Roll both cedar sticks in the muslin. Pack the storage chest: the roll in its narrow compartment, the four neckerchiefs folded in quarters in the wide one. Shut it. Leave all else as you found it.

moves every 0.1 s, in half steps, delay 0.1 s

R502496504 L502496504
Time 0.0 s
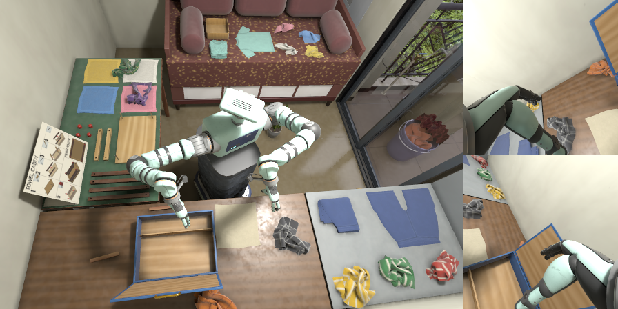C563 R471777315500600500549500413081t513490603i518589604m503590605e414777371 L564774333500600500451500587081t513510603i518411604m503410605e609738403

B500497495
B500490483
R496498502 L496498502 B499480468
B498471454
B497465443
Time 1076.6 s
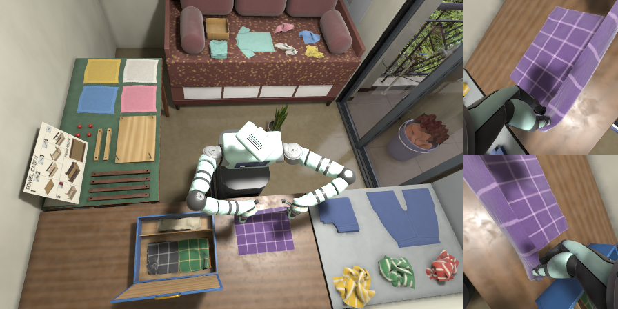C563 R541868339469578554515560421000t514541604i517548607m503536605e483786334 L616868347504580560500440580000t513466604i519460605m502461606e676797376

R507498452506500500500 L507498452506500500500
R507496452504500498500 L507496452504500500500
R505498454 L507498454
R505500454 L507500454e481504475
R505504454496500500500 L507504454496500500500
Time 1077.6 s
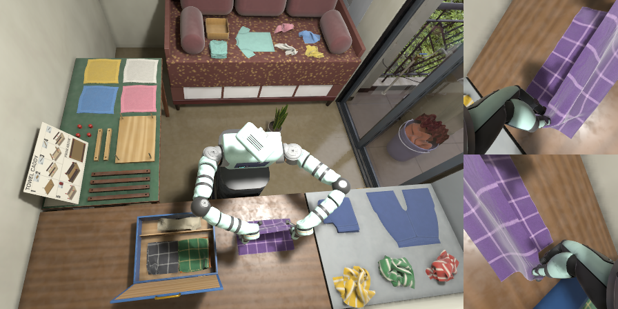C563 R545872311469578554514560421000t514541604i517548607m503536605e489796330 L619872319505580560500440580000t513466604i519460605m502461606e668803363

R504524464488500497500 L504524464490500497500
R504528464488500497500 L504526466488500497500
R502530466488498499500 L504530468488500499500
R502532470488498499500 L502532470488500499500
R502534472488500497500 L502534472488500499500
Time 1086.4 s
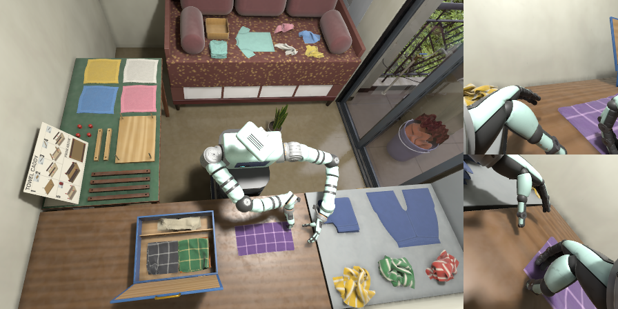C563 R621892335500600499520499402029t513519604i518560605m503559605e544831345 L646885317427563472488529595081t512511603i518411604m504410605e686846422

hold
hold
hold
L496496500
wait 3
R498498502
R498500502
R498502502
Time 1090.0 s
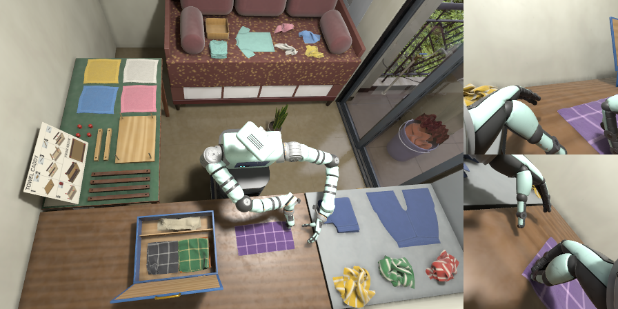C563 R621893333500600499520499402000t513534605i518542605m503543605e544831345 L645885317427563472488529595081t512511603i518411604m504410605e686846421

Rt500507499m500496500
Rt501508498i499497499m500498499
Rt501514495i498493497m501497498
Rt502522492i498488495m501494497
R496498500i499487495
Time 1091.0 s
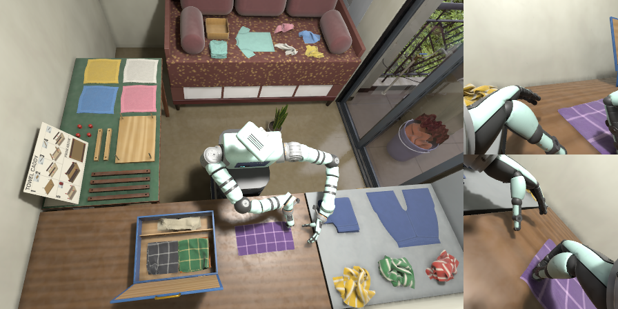C563 R621890332509599496519494402000t511536605i514542605m503537604e540830342 L645885317427563472488529595081t512511603i518411604m504410605e686846421

R494472496493502478500
R492472496493502478500t502500499i503499500m501505501
R492472494493500480500
R492474494493500480500
R490474493493502480500t501502499m500502500
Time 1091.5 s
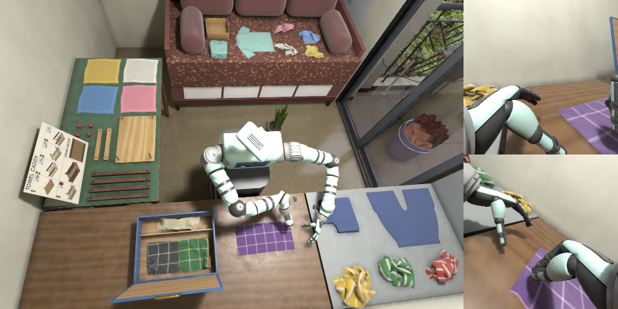C563 R621884330527596490516485402000t512536605i517543606m503540605e534829338 L645885317427563472488529595081t512511603i518411604m504410605e686846421

R490474493493502480500t500503499m500501500
R492474494493502478500t500504499i500497499e479498489
R492474494493500478500m500499500e479500489
R492474494493500480500e474516493
R492476494495502482500i500498499e476526497
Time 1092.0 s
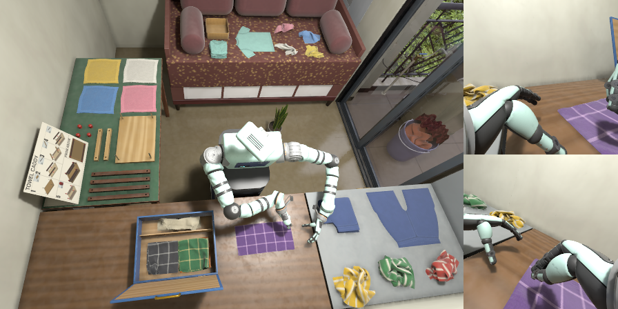C563 R619876327548586483510475404000t512536605i518543606m504541605e526831334 L645885317427563472488529595081t512511603i518411604m504410605e686846421

R494482498495502486500t500503499m500500499e482526499
R496488498497500490500m500500499e486524501
R496490498496500492500e490520501
Rt501504498i500497499e496512502
Rm500499500
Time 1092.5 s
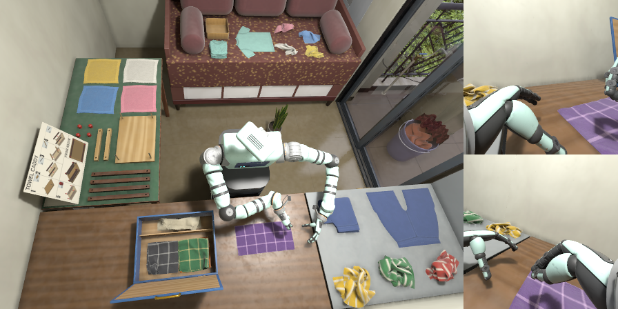C563 R619873326556580480507471405000t512536605i518543606m503541604e522836334 L645885317427563472488529595081t512511603i518411604m504410605e686846421

hold
hold
R498500506502500504500t500502499i499498499m500501500
R500506508503500510500t500494500i500506501m500508501
R501510512505500516500t500485500i501515501m500513501
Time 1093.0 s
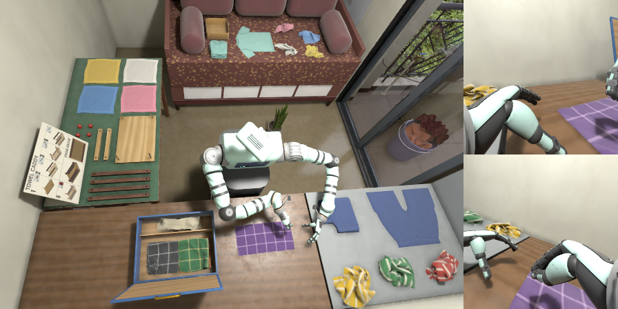C563 R619873327555581480507472404000t512536604i518543605m503541605e522837334 L645885317427563472488529595081t512511603i518411604m504410605e686846421

R501512514505500522500t500482500i501516500m500515500
R501514516507500524500i499513499m500512500
R501514514507502522500m500509500
R501514516507502522500m500505500
R501514516507500524500t501500500i500501500e529490512
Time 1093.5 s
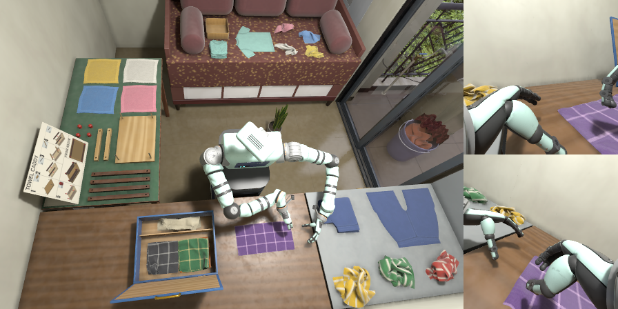C563 R619878330537592485512479403030t512518604i518561605m503560605e528836337 L645885317427563472488529595081t512511603i518411604m504410605e686846421

R501514514507500524500e531488514
R501516514507500522500e531492516
R501518512507500522500e533484516
R501522510507500522500e537476516
R503522510505500522500e539472518
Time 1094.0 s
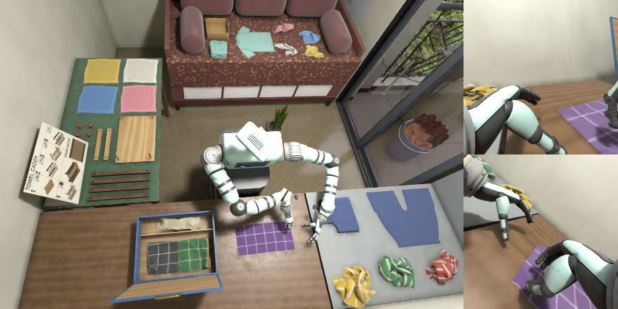C563 R619885334513599492516490402031t513518604i518561605m503561605e539831341 L645885317427563472488529595081t512511603i518411604m504410605e686846421

R504522508505500522500e537478520
R500522504505500514500e525494517
R498518502502500506500
R498514502
R498510502
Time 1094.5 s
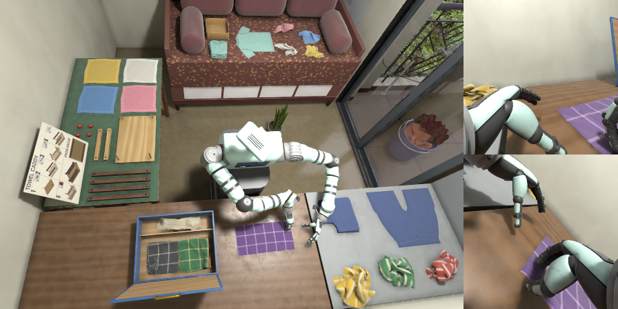C563 R620891335501600495516495401031t513518604i518561605m503561605e544829345 L645885317427563472488529595081t512511603i518411604m504410605e686846421

R498504502
hold
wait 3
R498498502
R498500502
R498502502
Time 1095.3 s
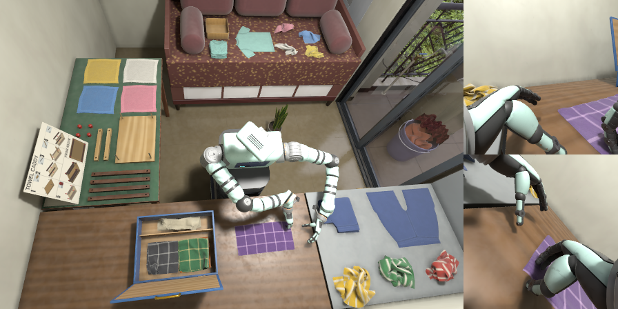C563 R620893335501600495516495402031t513518604i518561605m503561605e544830345 L645885317427563472488529595081t512511603i518411604m504410605e686846421

hold
hold
Rt500499501
R498500502
hold
hold
Rt499499500
hold
Rt499498500
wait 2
R498500500t500504500i500495500m500495500
hold
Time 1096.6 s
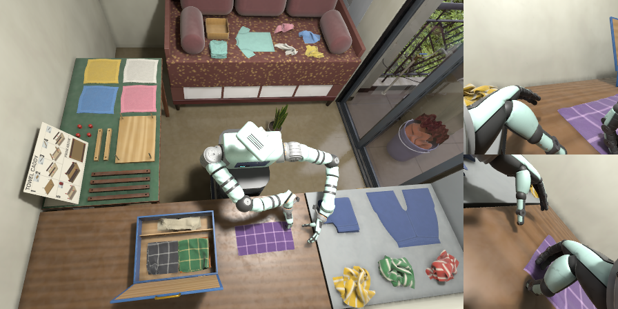C563 R620893335501600495516495401030t513518604i518561605m503561605e544831345 L645885317427563472488529595081t512511603i518411604m504410605e686846421

R498500498i500495500
R498500496t500505500i500495500m500495500
R498498496t500505500i500495500
Rt500505500i500495500m500495500
R498498498t500505500i500495500m500495500
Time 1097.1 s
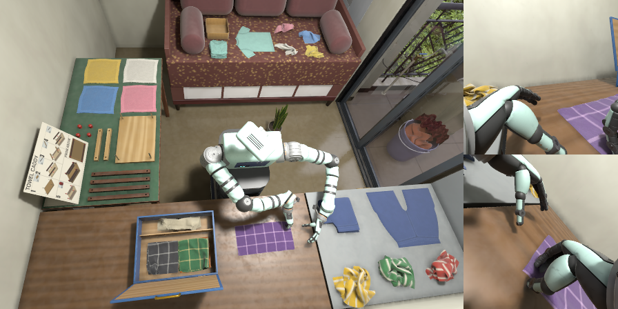C563 R620893334501600495516495402018t513522605i518553605m503553605e544831345 L645885317427563472488529595081t512511603i518411604m504410605e686846421

R498498498t500505500i500495500m500495500
R498498498t500505500i500494500m500495500
R498498498t500506500i500494500m500495500
R498500498t500506500i500494500m500495500
R498500498t500507500i500493499m500495500
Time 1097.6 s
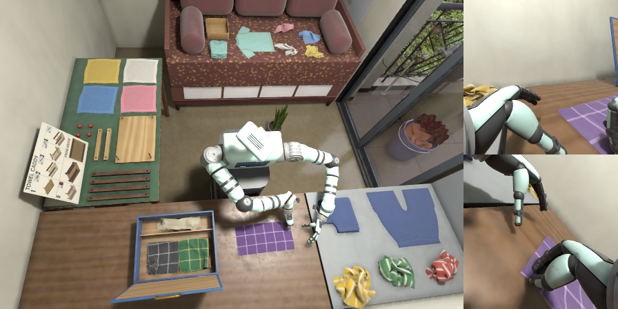C563 R620893333501600495516495402006t513527605i518546606m503546605e544831345 L645885317427563472488529595081t512511603i518411604m504410605e686846421

Rt500508499i499493498m500495500
Rt500508499m500495500
Rt500508499m500496500
Rt500508499
Rt501508498i500497499m500498499
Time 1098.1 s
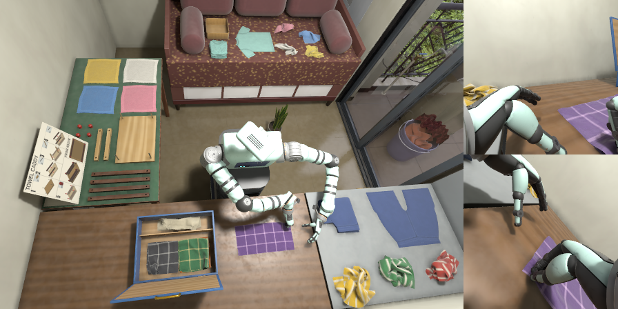C563 R620893333501600495516495402000t512533606i518540605m503539606e544831345 L645885317427563472488529595081t512511603i518411604m504410605e686846421

Rt501513495i499492497m501496498
Rt502519493i498488495m501494497
Rt502520492i498487494m501494497
Rm500495497
Ri496490495
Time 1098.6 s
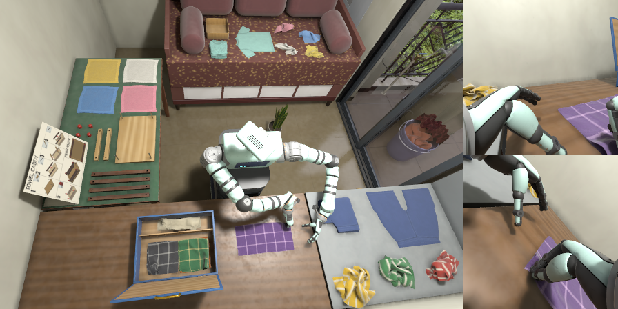C563 R620893333501600495516495402000t512537605i520539604m504537605e544831345 L645885317427563472488529595081t512511603i518411604m504410605e686846421

Ri497489495
hold
hold
R498488500502500500500
R498476498
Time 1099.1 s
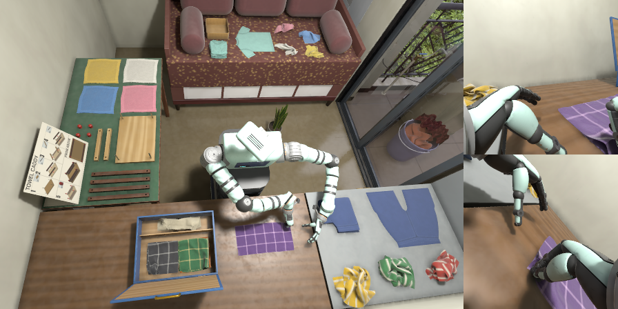C563 R620893333501600495516495401000t511539604i518539605m503537604e544831345 L645885317427563472488529595081t512511603i518411604m504410605e686846421

R498472496502500500500
R498472496502500500500
R498482500502500500500
R498492502t502498500i499502501m501505501
hold
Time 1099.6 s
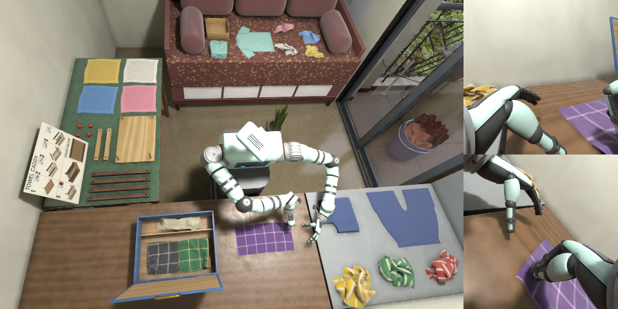C563 R620888332501600497516497401000t511539604i518539605m503537605e543828344 L645885317427563472488529595081t512511603i518411604m504410605e686846421

hold
Rt501503499i499497499m500502500
Rm500501500
hold
Rt500502499i500497499
Rt500501499
Ri500498499
Rt500502499i500497499
Rt500503499
Rt500502499i500498499m499502501
R498498500t500493501i501506501m499510502
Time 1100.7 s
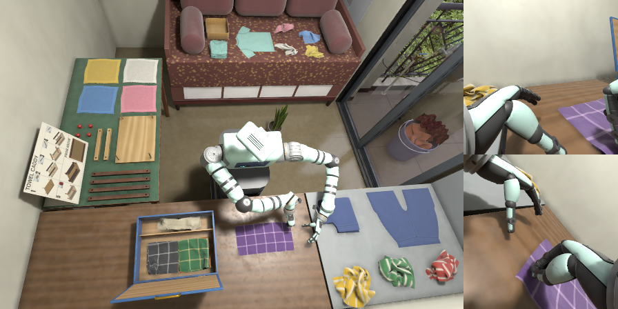C563 R620888332501600497516497401000t512537604i519543606m504540604e543828344 L645885317427563472488529595081t512511603i518411604m504410605e686846421

R498500500t500479501i501519502m499522502
R498502500t501478501i501526501m499524502
R498502500t500479499i499517499m500514499
R498502500t500488499i498509498m501510499
R498502500m501505499
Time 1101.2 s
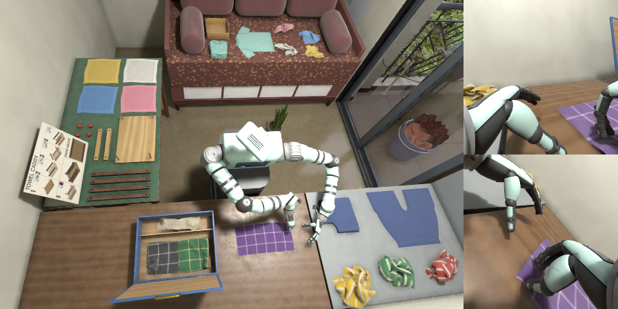C563 R620889331501600497516497401038t512514604i519566606m502564606e543829344 L645885317427563472488529595081t512511603i518411604m504410605e686846421

R498502500t500498500
R498500500
R498498500
R498498500
hold
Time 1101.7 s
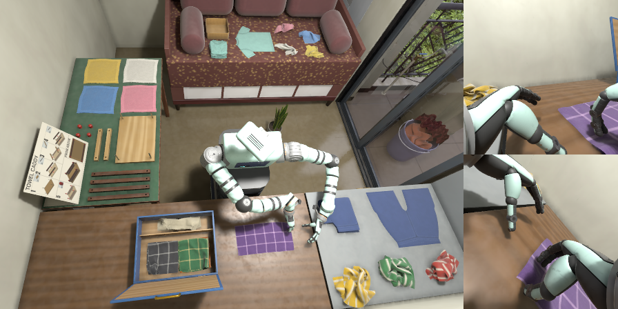C563 R620890331501600497516497401045t512510604i518568606m503568606e543829344 L645885317427563472488529595081t512511603i518411604m504410605e686846421

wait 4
R498502502
R498508502
R498510502
R496508502
R496504502
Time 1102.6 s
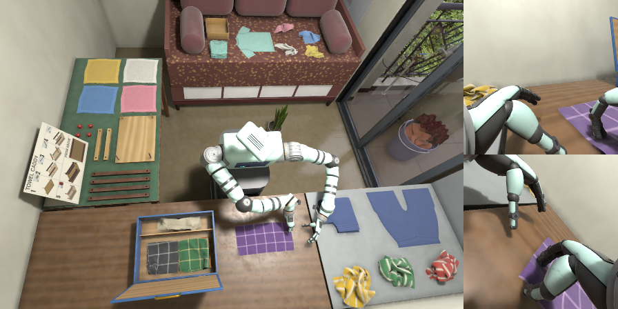C563 R620893331500600497516497401045t512510604i518568606m503568606e544831345 L645885317427563472488529595081t512511603i518411604m504410605e686846421

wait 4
R498498502
R498500502
R498502502
hold
Rt501501501i500499500
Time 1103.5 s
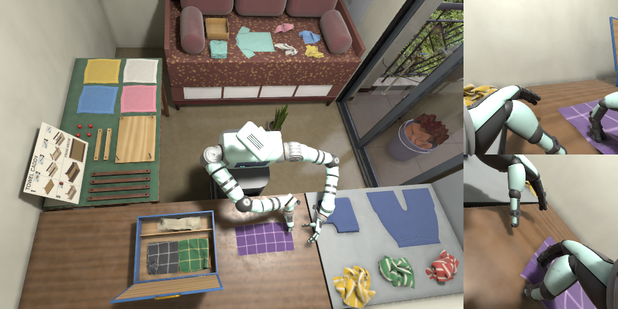C563 R620893331501600497516497401045t512511604i518568606m503568605e544831345 L645885317427563472488529595081t512511603i518411604m504410605e686846421

hold
Rm501499500
Ri500499499
hold
R498502500502502500500
Rm499500500
R498500502500500500500i500501501
Rm499501500
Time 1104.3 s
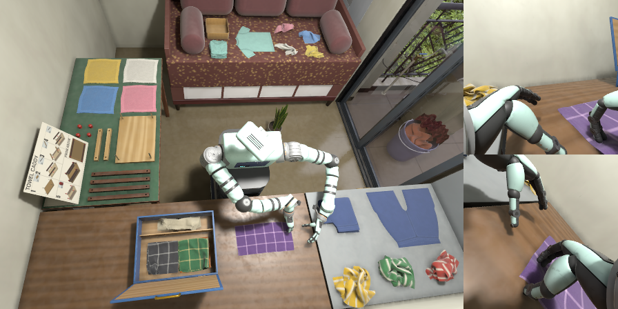C563 R620894331500600499516499401044t512511605i518567605m503567605e544831345 L645885317427563472488529595081t512511603i518411604m504410605e686846421

R498502502500500500500
Rt502501499
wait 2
Rt499502500i500498500m500498500
R498502500t499507500i500492500m500492500
R498500500504500502500t499508500i500491500m500491500
R498500500t500504500i500497500m500499500
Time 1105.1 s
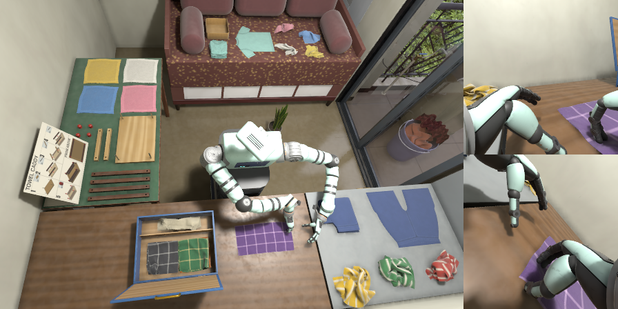C563 R620893330500600499516499401033t513517604i517563606m503562605e544831345 L645885317427563472488529595081t512511603i518411604m504410605e686846421

Rt500499500i500498500m500499500
R498502502500500500500t500503500i500494500m500495500
Ri500495500m500495500
Ri500495500m500496500
R498502502t500499500i500498500m501500500
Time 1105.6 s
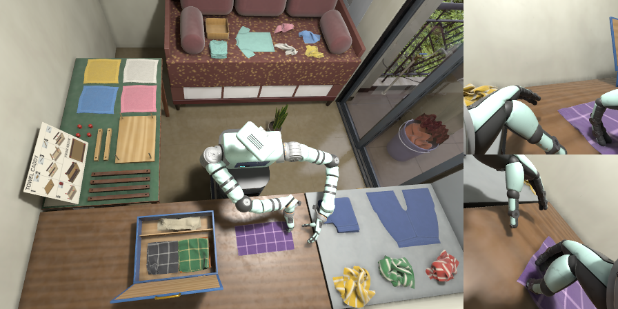C563 R620893330500600499516499401024t513521604i517558606m503557605e544831345 L645885317427563472488529595081t512511603i518411604m504410605e686846421

Rt500506499i500494499m500498499
Rt501512497i500490497m500496498
Rt501515496i500489497m500494498
Rt501512497i500491498
Rt500507498i500495499m500497500
Rt500501500i500498500
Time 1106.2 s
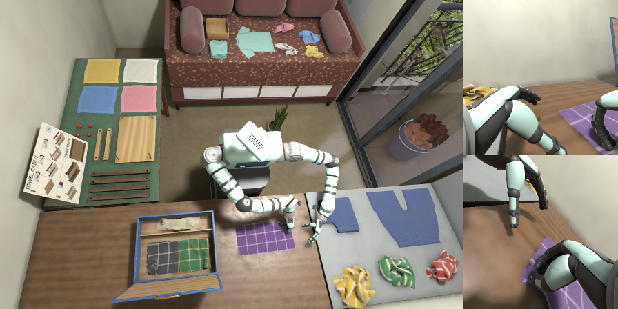C563 R621894330500600499516499401005t514533601i517548603m503552603e544832345 L645885317427563472488529595081t512511603i518411604m504410605e686846421

Rt500498501i500500501m500499501
Rt500497502
Rt500497502i500501501m500500501
Rt500497501
Rm500499501
Rt500501500i500499500m500498500
